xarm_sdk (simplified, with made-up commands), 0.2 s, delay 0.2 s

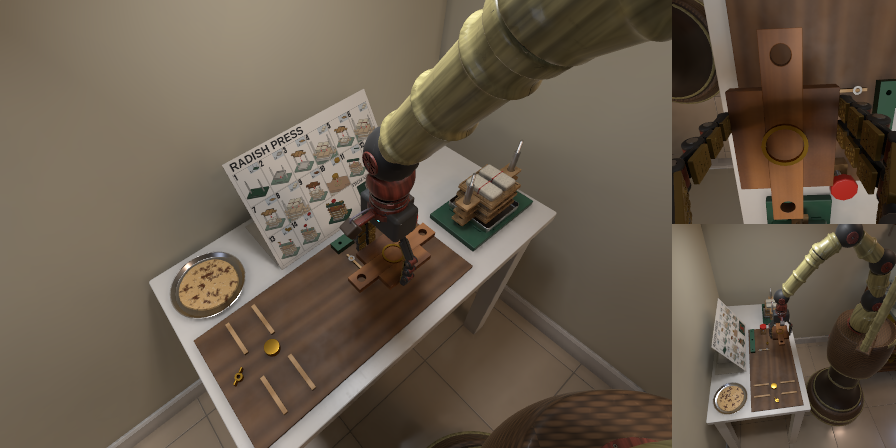R 451 286 172, -1 2 -100, 79 61 1, 101. Camera 47 335 801, 62 6 -78, -1 -100 -8
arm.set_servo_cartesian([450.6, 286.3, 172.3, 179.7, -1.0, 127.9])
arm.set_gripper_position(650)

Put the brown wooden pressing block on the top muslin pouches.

arm.set_servo_cartesian([517.4, 210.0, 210.3, 179.6, 0.0, 127.4])
arm.set_gripper_position(568)
